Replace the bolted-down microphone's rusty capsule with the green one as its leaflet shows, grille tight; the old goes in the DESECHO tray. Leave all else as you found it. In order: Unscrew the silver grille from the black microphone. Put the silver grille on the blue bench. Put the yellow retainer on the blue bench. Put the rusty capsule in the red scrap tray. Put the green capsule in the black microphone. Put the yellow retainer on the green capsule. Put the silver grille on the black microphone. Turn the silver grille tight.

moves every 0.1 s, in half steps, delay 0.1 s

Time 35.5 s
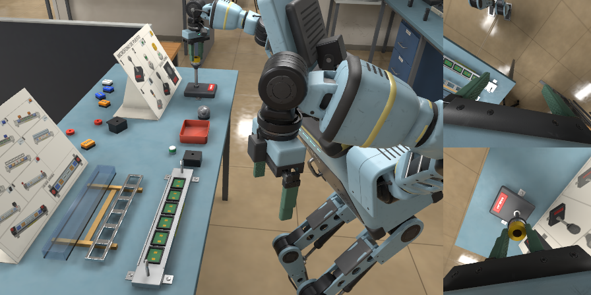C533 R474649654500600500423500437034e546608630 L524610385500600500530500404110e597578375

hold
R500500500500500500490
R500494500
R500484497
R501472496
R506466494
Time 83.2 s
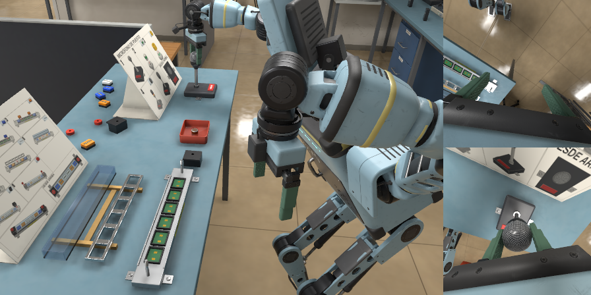C533 R474651654501600500471500596051e545599625 L524610385500600500530500404110e597578375

R497500500499612501500
R497500500497612503500
R497500500497612503500
R497500500497610503500
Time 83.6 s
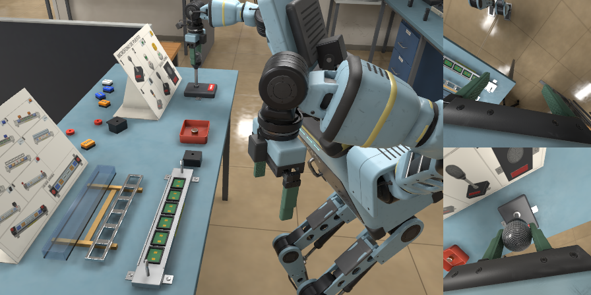C533 R474651654501600500551499586051e544594622 L524610385500600500530500404110e597578375

R497500500497612503500
R497500500497612503500
R496500499497612503500
R496500499499610504500
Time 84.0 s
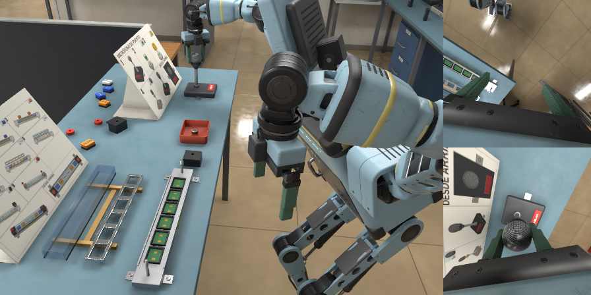C533 R474651654501600500598499520051e542590618 L524610385500600500530500404110e597578375

R496500499499610504500
R496500499499612504500
R496500499499612504500
R496502499499612504500
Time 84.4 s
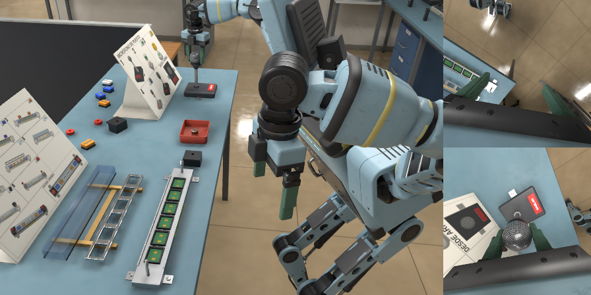C533 R474651654501600500581499441051e538585613 L524610385500600500530500404110e597578375

R496502499500610503500
R494502497500608503500
R494502497500588503500
R494502497500564503500
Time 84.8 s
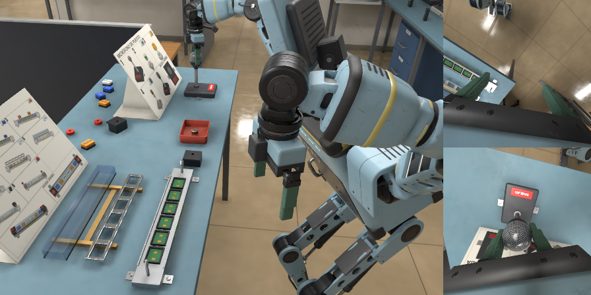C533 R474651654501600500514500401051e534582607 L524610385500600500530500404110e597578375

R494502497501534501500
R494502497500512500500
hold
hold
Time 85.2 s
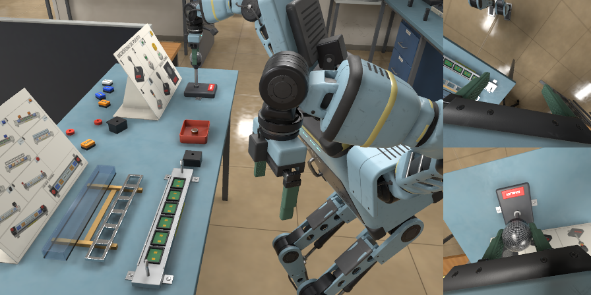C533 R475651654500600500492500400051e533582606 L525610385500600500530500404110e597578375

R494502497500492500512
R494502497500482500500
R499500499500456500500
R503498500501428501500
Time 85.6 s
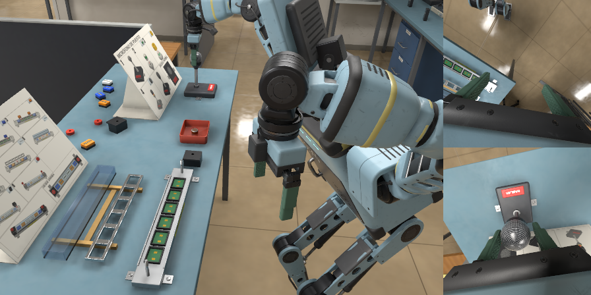C533 R473652654500600500501500400063e534582607 L524610385500600500530500405110e597578375

R503500500503408500500
R501502501501400499500
R499500501501396499500
R501500501501396499500
